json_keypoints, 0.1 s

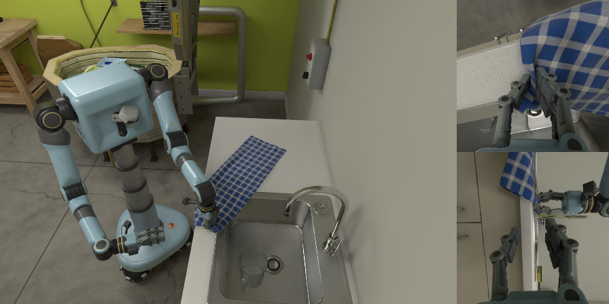R 530 -100 925, 38 92 -7, 4 6 100, 40. L 613 77 920, -2 3 -100, -46 88 4, 7. Camera 1243 -339 2031, -56 47 -68, 65 76 -1
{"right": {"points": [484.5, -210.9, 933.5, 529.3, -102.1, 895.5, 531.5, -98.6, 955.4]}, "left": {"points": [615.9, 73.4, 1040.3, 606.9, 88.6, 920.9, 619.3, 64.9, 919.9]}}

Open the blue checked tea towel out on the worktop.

{"right": {"points": [484.7, -210.8, 933.4, 529.5, -101.9, 895.5, 531.7, -98.5, 955.3]}, "left": {"points": [614.4, 77.3, 1039.8, 605.6, 91.3, 920.3, 617.0, 69.7, 919.4]}}
